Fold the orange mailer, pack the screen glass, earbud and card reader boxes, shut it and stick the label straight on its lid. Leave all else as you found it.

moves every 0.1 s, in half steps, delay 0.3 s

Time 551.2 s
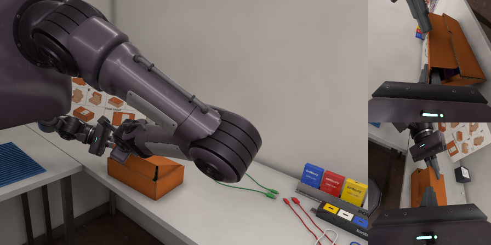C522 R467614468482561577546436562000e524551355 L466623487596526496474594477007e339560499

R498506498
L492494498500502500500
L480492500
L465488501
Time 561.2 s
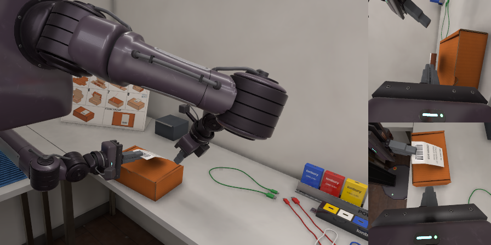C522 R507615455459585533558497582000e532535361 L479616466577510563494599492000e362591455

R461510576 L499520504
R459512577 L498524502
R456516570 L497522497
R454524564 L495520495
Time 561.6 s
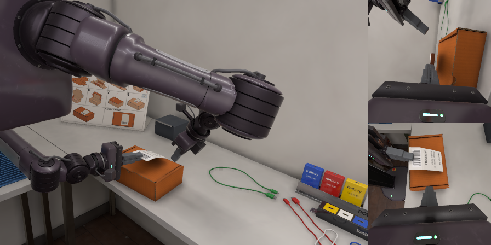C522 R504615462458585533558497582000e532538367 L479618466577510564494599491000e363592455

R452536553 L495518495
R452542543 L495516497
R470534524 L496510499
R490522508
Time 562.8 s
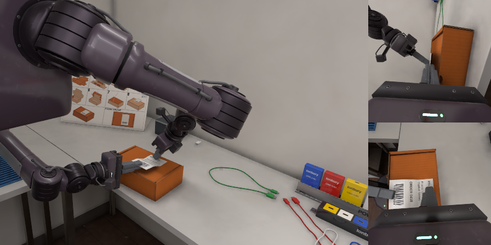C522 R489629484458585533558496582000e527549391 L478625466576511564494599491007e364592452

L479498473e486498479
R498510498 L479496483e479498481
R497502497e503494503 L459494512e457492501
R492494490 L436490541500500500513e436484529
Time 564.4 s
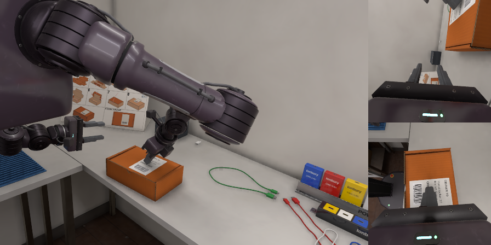C522 R481628474459585533558497581000e528549382 L439610496577510564494599491041e325568476

R485492476
R473496462
R478510469
R491518486
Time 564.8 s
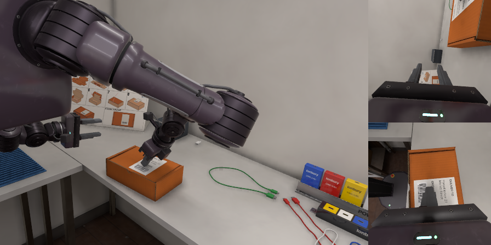C522 R480629472459585533558497581000e528549380 L438609497576510564494599491041e325567477

R498514498
R498510498
R498496498
R498482498
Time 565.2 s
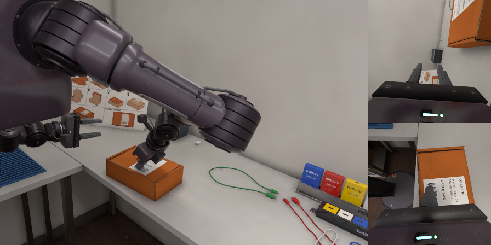C522 R476629467459585534558496581000e528549376 L438608497576510564494599491041e325567477

R500478500
hold
hold
hold
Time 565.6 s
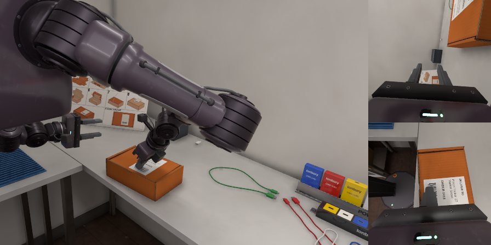C522 R476628467459585533558497581000e529549376 L438609498576510564494599491041e325567477

R509456496500500500540
R521416486
R545420471
R568440457e513448448
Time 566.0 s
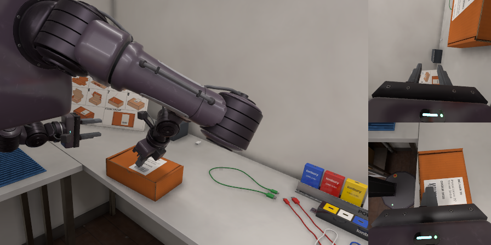C522 R476627467459585533558497581000e529548376 L438609497576510564494599491041e325567477

R582454452
R584462451
R582464450
R578466453
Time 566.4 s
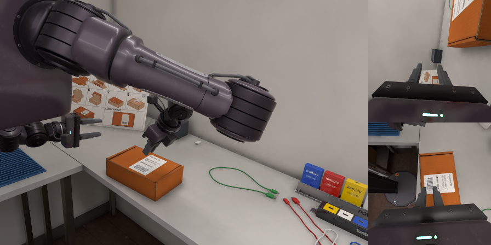C522 R489609460459585533558496581030e532536363 L438609497576510564494599491041e325567477

R547478471
hold
hold
hold
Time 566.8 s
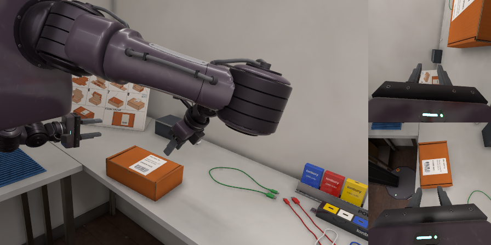C522 R505603450459585533558497581040e531530354 L438609497576510564494599491041e325567477

R498500500
hold
hold
hold
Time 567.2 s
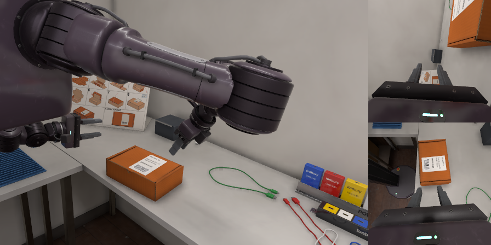C522 R507602449459585533558497581040e531530353 L438609497576510564494599491041e325567477

hold
hold
hold
hold
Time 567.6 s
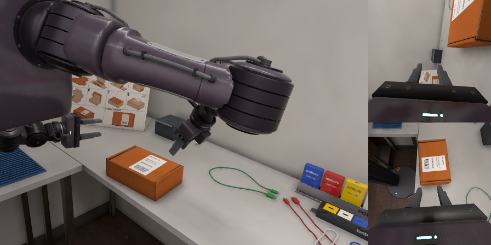C522 R507602449459585533558497581040e531530353 L438609497576510564494599491041e325567477

hold
hold
hold
hold
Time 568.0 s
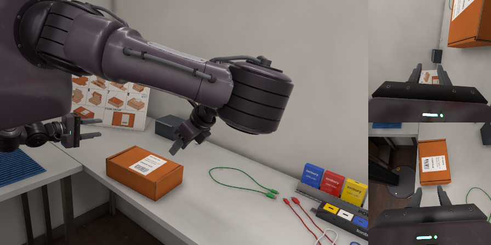C522 R507602449459585533558497581040e531530353 L438609497576510564494599491041e325567477

done
